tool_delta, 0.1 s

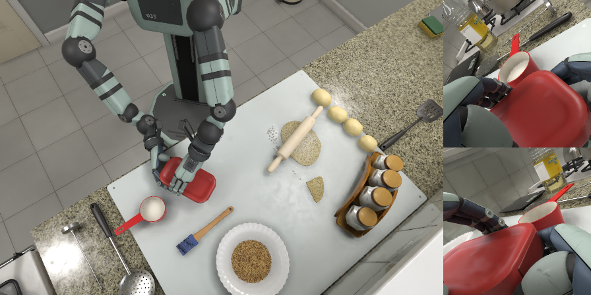R -119 845 255, 86 18 -48, -48 -1 -88, 78, tips 13 -6 105, 17 88 104, 3 81 106, -10 80 102. L -97 821 246, -18 98 2, 48 7 88, 81, tips 12 12 102, 18 -94 101, 3 -93 104, -11 -93 100. Camera 1781, 3 92 38, 100 -3 0

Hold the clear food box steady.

R493499502501499500485t501541500i500477504m500489500r500494500 L503499497500500501497t498469502i500526505m501518502r501512503
